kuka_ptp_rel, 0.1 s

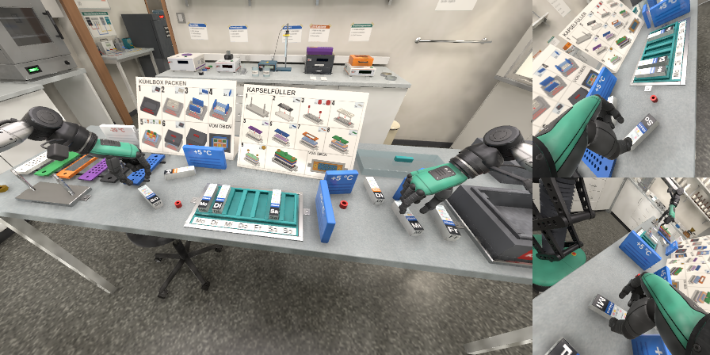R joints 61 63 -52 72 111 -92 -89, 480 -376 935, 0 0 -100, -6 100 0, 25, tips 15 19 124, 15 75 126, 6 43 74, -10 40 66, -22 39 59. L joints 82 72 -79 76 116 -64 -54, 533 407 971, -1 -1 -100, -64 77 0, 17, tips 15 -24 124, 15 -70 125, 7 -43 74, -10 -40 66, -22 -39 59. Torso joints 280. Base. Head 3 36. Camera 126 5 1343, 75 4 -66, 5 -100 0

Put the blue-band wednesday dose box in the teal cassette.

R: PTP_REL {A1 -0.21, A2 -0.43, A3 -0.08, A4 -0.61, A5 -0.12, A6 -0.02, A7 -0.60}
R: GRIP(25.6)
L: PTP_REL {A1 0.00, A2 -0.03, A3 0.00, A4 -0.05, A5 0.01, A6 -0.01, A7 -0.02}
L: GRIP(17.6)
